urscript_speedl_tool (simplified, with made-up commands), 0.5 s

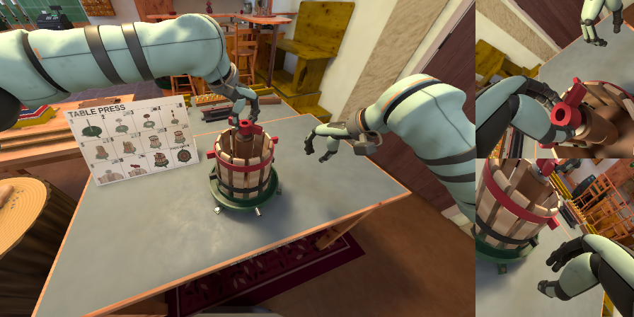R 207 295 303, 0 100 0, -51 0 86, 23, tips 12 21 104, 20 57 105, 6 57 105. L 16 231 360, -2 100 0, -75 -1 -67, 33, tips 14 -15 105, 21 -60 105, 5 -60 105. Base. Head 0 32. Camera 516, -1 71 70, 100 1 0

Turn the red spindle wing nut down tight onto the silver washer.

right: speedl(in_tool([-0.001, 0.000, 0.000, 0.00, 0.00, 0.00]), a=5)
right: rq_move(182)
right: set_thumb([0.000, 0.000, 0.000])
right: set_index([0.000, 0.000, 0.000])
right: set_middle([0.000, 0.000, 0.000])
left: speedl(in_tool([-0.003, 0.012, -0.050, 0.08, -0.02, -0.25]), a=5)
left: rq_move(101)
left: set_thumb([-0.002, 0.011, 0.000])
left: set_index([-0.003, -0.018, 0.000])
left: set_middle([0.000, -0.017, 0.000])
set_base([0.000, 0.000, 0.000])
set_head([0.00, 0.00])
